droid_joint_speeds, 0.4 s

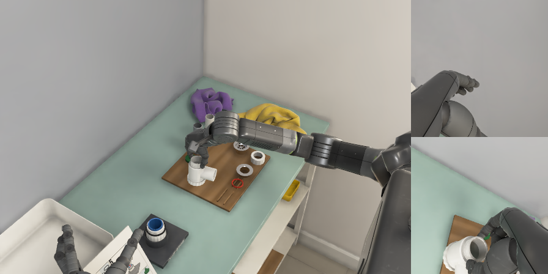R joints 51 33 -39 88 24 -88 50, 591 -276 159, 0 0 -100, 93 -38 0, 21, tips 15 21 124, 15 70 125, 7 45 63, -10 42 56, -22 42 51. L joints 30 38 16 120 69 -54 88, 484 279 521, 42 -89 17, -90 -43 -1, 96, tips 15 12 123, 21 -106 124, 4 -106 125, -13 -107 122, -28 -104 102. Torso joints 363. Base. Camera 139 614 1142, 32 -68 -66, -90 -44 2

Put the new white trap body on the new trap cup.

[0.06, -0.04, -0.04, 0.00, 0.32, 0.23, -0.58, 0.94, 0.000, 0.000, 0.000, 0.000, 0.000, 0.000, 0.000, 0.000, 0.000, 0.000, 0.000, 0.000, 0.000, 0.000, 0.000, 0.00, 0.00, 0.00, 0.00, 0.00, 0.00, 0.00, 0.00, 0.000, 0.000, 0.000, 0.000, 0.000, 0.000, 0.000, 0.000, 0.000, 0.000, 0.000, 0.000, 0.000, 0.000, 0.000, 0.000, 0.000, 0.000, 0.000]
